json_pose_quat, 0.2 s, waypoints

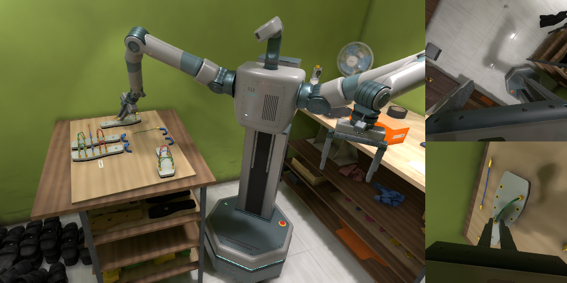R 122 -876 64, -2 -59 -80, 34 75 -57, 18. L 472 380 319, 0 0 -100, 0 -100 0, 128. Base. Camera 1315 276 833, -79 -34 -51, -42 91 4
{"right": {"position": [0.122, -0.876, 0.064], "rotation": [0.042, 0.166, 0.935, -0.310], "gripper": 0.018}, "left": {"position": [0.472, 0.380, 0.319], "rotation": [0.000, -1.000, -0.001, 0.001], "gripper": 0.128}, "base": [0.000, 0.000, 0.000]}

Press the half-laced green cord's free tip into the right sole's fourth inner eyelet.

{"right": {"position": [0.122, -0.877, 0.063], "rotation": [0.042, 0.165, 0.935, -0.311]}}
